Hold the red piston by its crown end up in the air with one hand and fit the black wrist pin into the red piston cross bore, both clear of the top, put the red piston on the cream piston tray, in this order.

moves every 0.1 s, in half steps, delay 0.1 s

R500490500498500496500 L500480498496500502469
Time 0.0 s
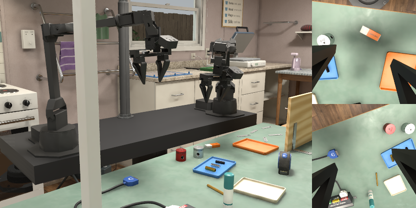C512 R497538521499600500577501564066 L558564566500600502578499563066

R506500502497490490500 L497486486490502499500
R513518507494476479500 L495494465482506497500
R523540514490458469500 L493506443472510494500
R529552518487446459500 L488518425465514491500
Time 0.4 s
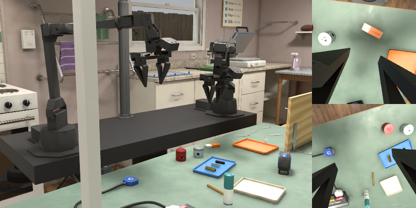C512 R499543522505600499570498572066 L558565563502600497579500562035

R534562521486438453500 L487526413461516489500
R538568523486436451500 L486530403457518488500
R540572523486434449500 L486534399457520486500
R540574525486434449500 L486532397455520486500
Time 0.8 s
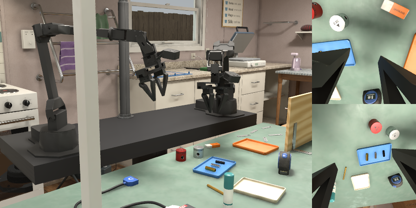C512 R505556525529596498537491593066 L557573549508597477584506553035

R540576523488434449500 L486532399455518486500
R540578523488436451500 L486530403457518488500
R541578519490440451500 L487530411463516491500
R541586519490446455500 L490534425469512491500
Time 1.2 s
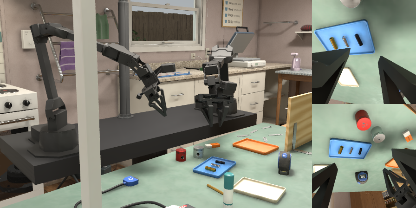C512 R511570530552585509492494600066 L555582535512589457590509543035

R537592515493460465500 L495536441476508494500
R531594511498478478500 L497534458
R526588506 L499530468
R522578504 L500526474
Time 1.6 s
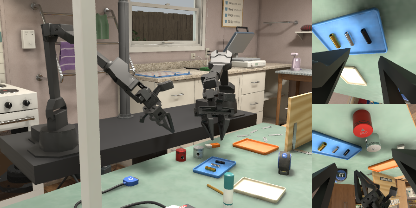C512 R516586533561577518469502595066 L555591528513586450591509539035

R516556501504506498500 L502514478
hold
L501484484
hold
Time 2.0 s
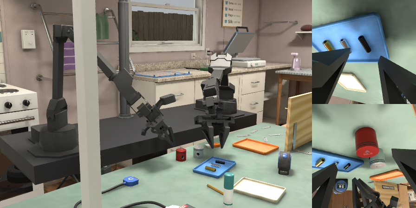C512 R518593533562577518471501596066 L555596527513586450591509539035

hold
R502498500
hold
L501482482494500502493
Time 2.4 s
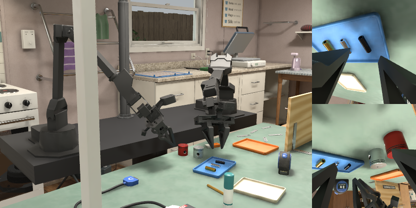C512 R518593533562577518472501596066 L555597527513586450591509539035

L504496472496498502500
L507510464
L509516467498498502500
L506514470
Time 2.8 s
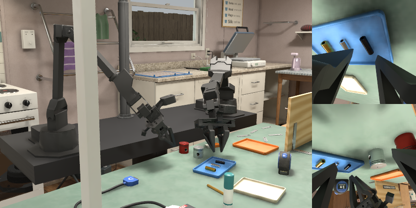C512 R518593533562577518472500596066 L555601524513586450591509540028

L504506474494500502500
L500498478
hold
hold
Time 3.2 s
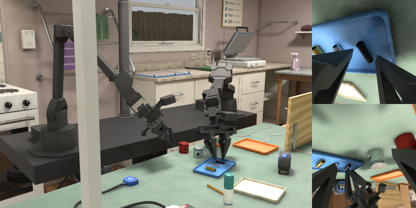C512 R518593533562577518472500596066 L556605522513586451591509540028

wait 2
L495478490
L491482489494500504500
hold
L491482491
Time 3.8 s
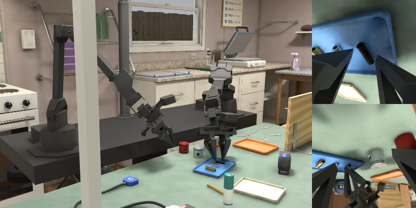C512 R518593533562577518472500596066 L556606522513586451591509540028

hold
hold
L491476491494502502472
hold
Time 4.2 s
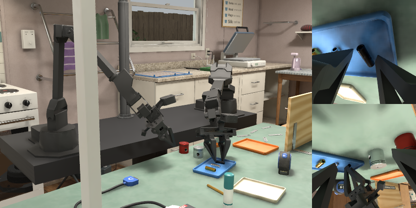C512 R518593533562577518472500596066 L556606522513586451591510540026

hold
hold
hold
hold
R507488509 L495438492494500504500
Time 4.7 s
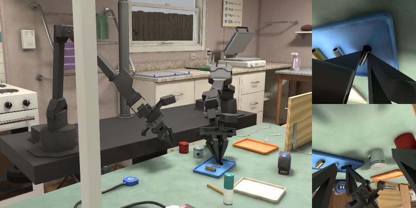C512 R518593533562577518472500596066 L556606522512586450591510540009

R513480517500498498500 L499398492491500507500
R516470527498494498500 L512362499486502519500
R522460532496492498500 L526326502479506532500
R523454536496490498500 L544318508475506542500
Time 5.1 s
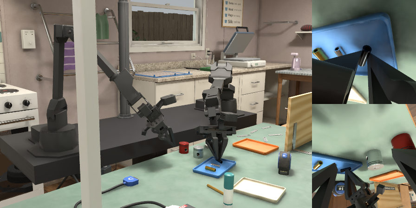C512 R518593535560578519471499596066 L555600523508587451591513539009

R525450538494490496500 L555330512474504548500
R525450540494488496500 L557346519476504550500
R523450542494488496500 L550354522478506550500
R523452542496488498500 L544356526478506550500
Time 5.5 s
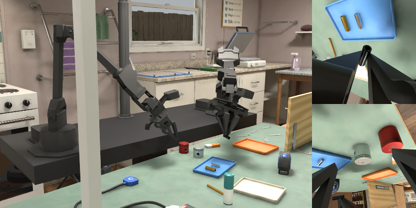C512 R520590542557580520468499595066 L564581526486581444587538533009

R523452540496488498500 L542358527480506553500
R521456538496490498500 L542358529480506553500
R519460536496490498500 L542358531480506553500
R519464534496492500500 L543360534482506551500
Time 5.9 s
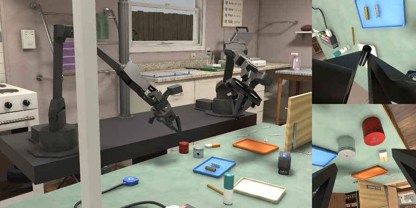C512 R521587548553582522463499593066 L571566530463570439575561525009

R520468532496492500500 L541360533482508551500
R520480528496494500500 L540364531482508549500
R518496524496494498500 L538368531480508547500
R513514517498496500500 L534370529481508543500
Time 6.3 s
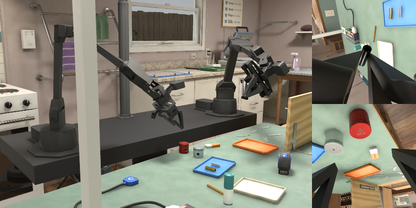C512 R523585553551583523460499592066 L578551535443554438557580518009

R509524509 L530374527481508539500
R510522505500500498500 L524384524481508533500
R510518503 L520394522482506525500
R506512502 L513408515483504517500
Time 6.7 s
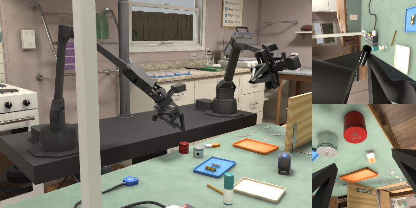C512 R524589554550584523459500591066 L583540538431538438539591513009

R504504502
L499436508
hold
R504498500
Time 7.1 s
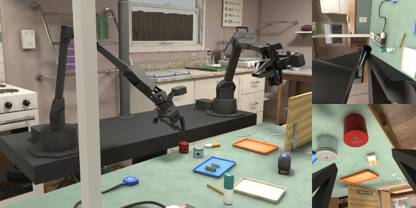C512 R524590554550584523459499591066 L585537539429533438534594511009

R512510497
R523524494502500500500
R529534492504502500500
R531534492504504500500
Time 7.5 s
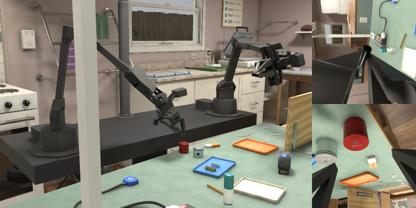C512 R525594554548584524458499591066 L585537539429533438534594511009

R528528496
R524522502502502498500
R524514504
R522508506500500496500
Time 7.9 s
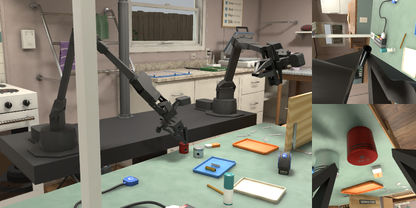C512 R527601554547585524459497591066 L585537539429533438534594511009

R520502506
hold
R514490503
hold
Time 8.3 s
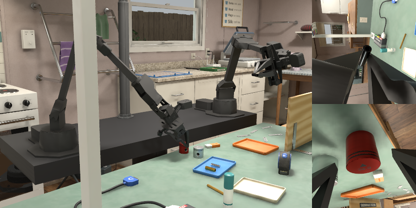C512 R528603554546585524459496591066 L585537539429533438534594511009

R514486501500500494460
R514486501500500494460
R512486501500500494460
hold
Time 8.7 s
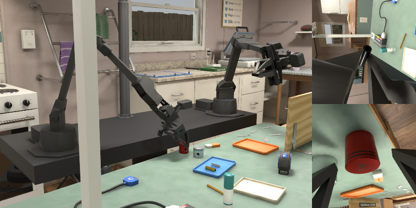C512 R528603555547585525459496591066 L585537539429533438534594511009

hold
R510488499
R510488499500500496461
hold
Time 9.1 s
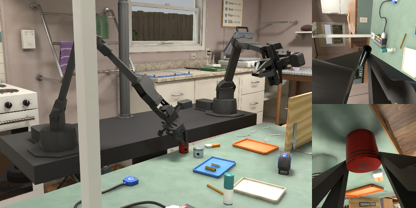C512 R528603555547585525459496591037 L585536539429533438534594511009

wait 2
R510458501 L496452504
R512424499500500494500 L496458502490502499500
R527384490501502488500 L494462500
R546352476502502476500 L494466498492504499500
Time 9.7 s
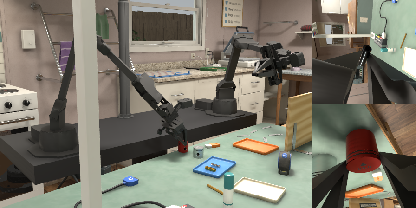C512 R528598555546585525460495591037 L585536539429532438534594510009

R566346455503506468500 L492472495494504498500
R577352440505508464500 L493480493
R584358435505512462500 L493486493496504500500
R586364433507512462500 L493486493496504500500
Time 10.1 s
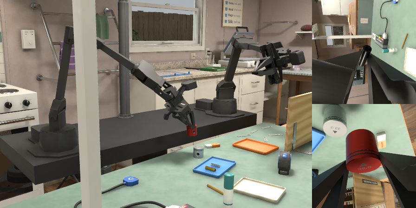C512 R538580547558578525462498593037 L584535538428533439535593509009

R586364435507512462500 L492484495496504500500
R586366435507512460500 L492482495
R584370435509512463500 L492480495
R584376435509514463500 L492480495494504500500
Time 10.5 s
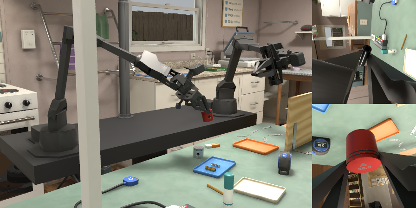C512 R551563537572565524468501595037 L584536538427533440535593509009

R579386436509512467500 L494480496
R575392438509512469500 L494482496
R567400445508510471500 L494480496
R560406451508510473500 L494480496494504500500
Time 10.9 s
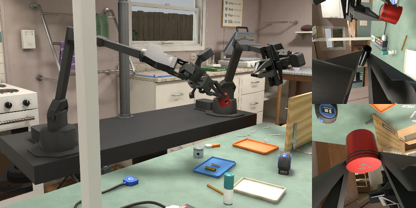C512 R562549527583552521475501597037 L584537537427533440535593509009

R551414460506508474500 L494478496
R543424467506506478500 L494476496
R528440476
hold
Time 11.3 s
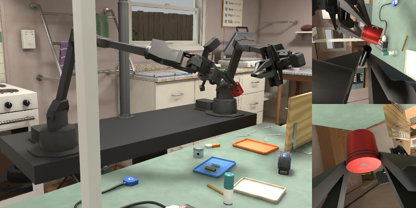C512 R569540522588543520478500598037 L583537536426533441535593508009

hold
R504474498
L492478499
L477474506
L459474511
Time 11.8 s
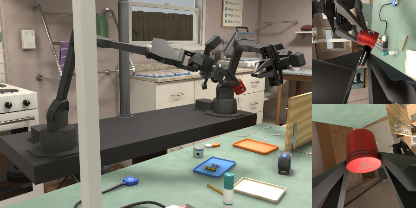C512 R570539521588542520478500598037 L583537536426533441535593508009

L445494508500504500500
L438508503502504500500
L436508499502504500500
L440512497502504500500
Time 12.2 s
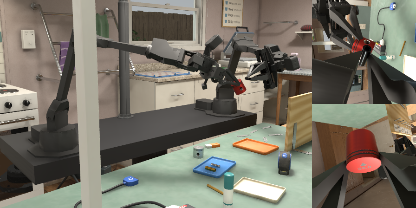C512 R570539521588542520478500598037 L576540536425534443535593510009

L442508493500504502500
L449504490
L463496487498502502500
L481488484498502504500
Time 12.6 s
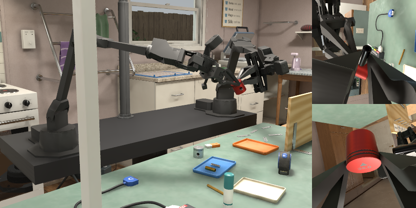C512 R570539521588542520478500598037 L567544536424535446535593511009

L495480484
L503478486
hold
hold
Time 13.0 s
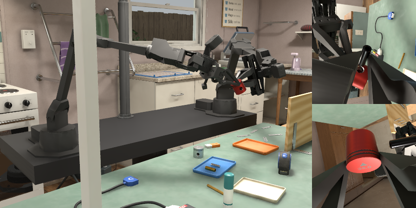C512 R570539521588542520478500598037 L565545534423535447534593512009

hold
L505476490494498502500
L507478487492496501500
L507478485492498501500
L507476487
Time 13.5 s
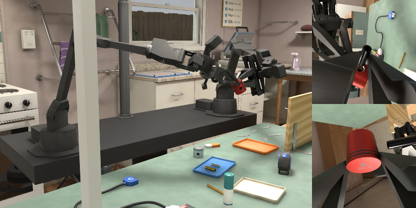C512 R570539521588542520478500598037 L565545533423535446534593512009

L505474488494500502500
hold
hold
hold
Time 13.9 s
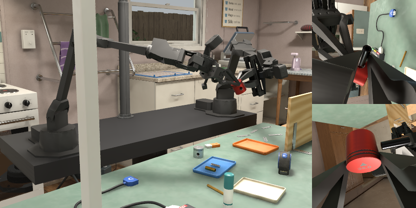C512 R570539521588542520478500598037 L566545531423534446533594511009

L498478496
L496478494494498500500
L499478492
R504476498500502494500 L503478490
R504474496500504494500 L505478484492498501500
R506474495 L508478479
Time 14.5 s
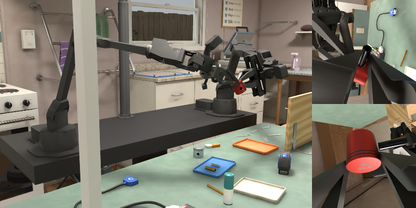C512 R570539521589542519479500598037 L566545530424534445533594511009

R504478498500502496500 L507480485490500499500
R502480506498498496500 L505480492490504497500
R501480512498494496500 L502476496494504500500
R501476514496494494500 L502470494498502506500
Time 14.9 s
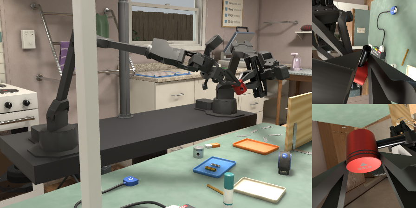C512 R570539519589542518480500598037 L566546529423534446534594510009

R503474510498498494500 L505466488499496508500
R505472506501502492500 L507466483497492508500
R505474506500502494500 L507472487494494504500
R502476504500500496500 L504476494490500499500
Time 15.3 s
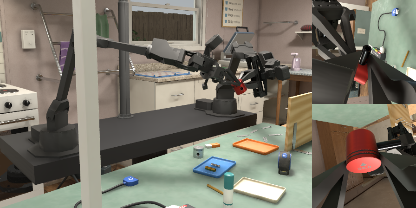C512 R570539520589542518479501598037 L566545527423532445531594512009

L502478498490502497500
hold
R502476504
hold
L502476498494500500512
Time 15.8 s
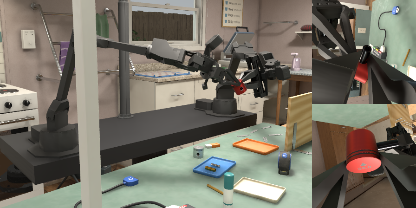C512 R570539520589542519479500598037 L566545527423532445532594511009

hold
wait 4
L500472502
L493462515490492495500
L485450533485484493500
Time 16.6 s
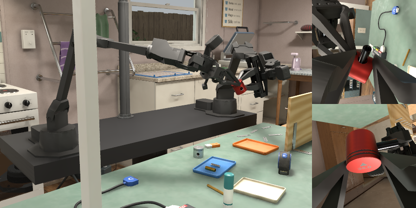C512 R570539520589542519479500598037 L566546527423533445532594511021

L476440544479474488500
L473440542477470486500
L480460522483474489500
L490478503
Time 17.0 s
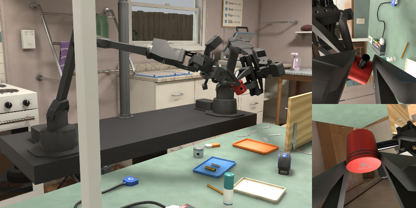C512 R570539520589542519479500598037 L564544532434534433538592510021

L500480494
hold
L502472498494496502500
hold
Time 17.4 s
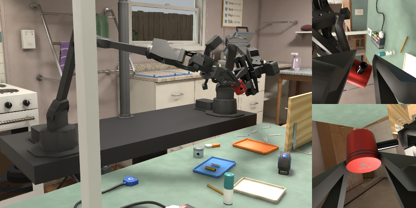C512 R570539520589542519479500598037 L563545532437534430539592510021

hold
L502474502496500502479
L504474502
L506476500
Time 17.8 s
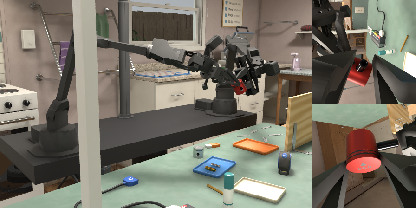C512 R570539520589542519479500598037 L563545531438534429539592510000

L510476497494500500500
L511476491
L509476483492498499500
L506472476
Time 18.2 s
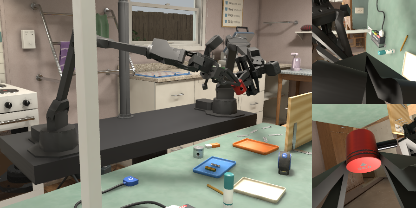C512 R570539520589542519479500598037 L564545531438534429539592510000

L504470474492500501500
L504472474
L504478474494500502500
L506480478
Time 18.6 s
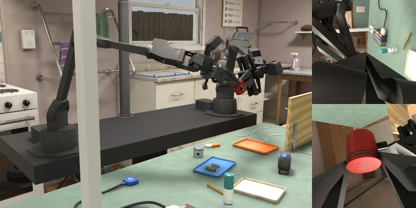C512 R570539520589542519479500598037 L565545528438533429538592509000

L506480480494500504500
L505478484
L505476486
hold
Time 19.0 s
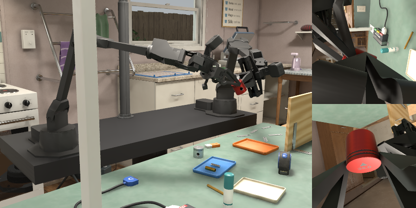C512 R570539520589542519479500598037 L565546525438532429537592509000

hold
hold
R502474504 L504466526
R502476502 L509456557
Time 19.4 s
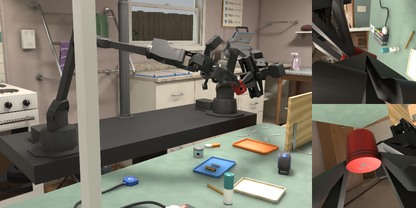C512 R570539520589542519479500598037 L565546525438532429537592509000

R503484490500506498500 L523438588
R502498474498512502500 L540416602
R502516454497520508500 L548412604
R501534438495524514500 L546420600
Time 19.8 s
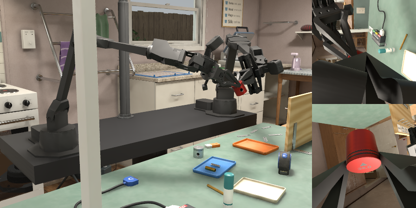C512 R570541518588545515483499599037 L569542539438533429537592510000

R498550422494528520500 L537432587492500499500
R499558410492532521500 L528440573
R502560402492532521500 L516450549
R504560400492534521500 L510460531494502500500
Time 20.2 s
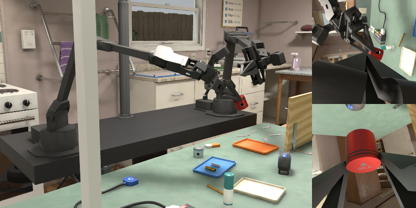C512 R570554506582558500501498600037 L575536550438532429537592509000

R504560400494532524500
R502560402496532524500 L499470512
R502560402498532524500
R502560402500532524500
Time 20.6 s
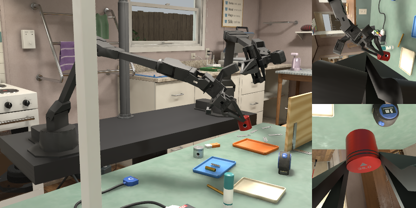C512 R570568491570570486520499598037 L575536551437532429537592509000

R502558406502532522500
R503556416502528520500
R501556436501522514500
R500558456499514508500
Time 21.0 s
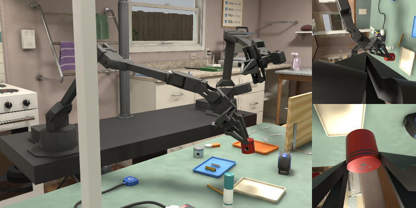C512 R569581478556579478536501593037 L575536551437532429537592509000

R502550476
R507538487
R507520493
R504506494498502498500
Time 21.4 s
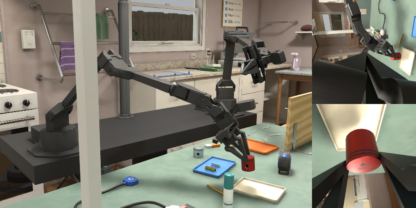C512 R569591475554581476538502592037 L575536551437532429537592509000

hold
hold
R515494491500500496500 L499468508492500499540
R523506486 L499468508492500499540
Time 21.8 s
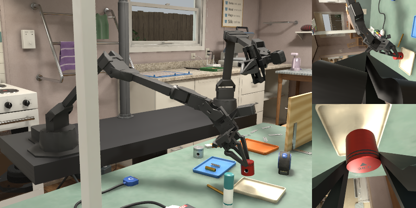C512 R569593475553581476539502592037 L575536551437532429537592509013

R526518480500500496500 L499468508492500499540
R522524478500500496500 L499468508494500500527
R513526483
R507526489500500498500
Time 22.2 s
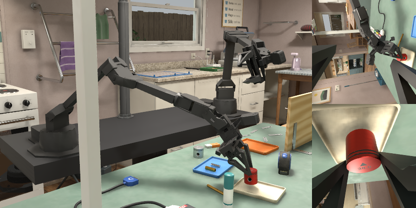C512 R571601473552582478539501592037 L575537551437533429537592510066

R507518493 L499466508492500499500
R506512496
hold
R502510498
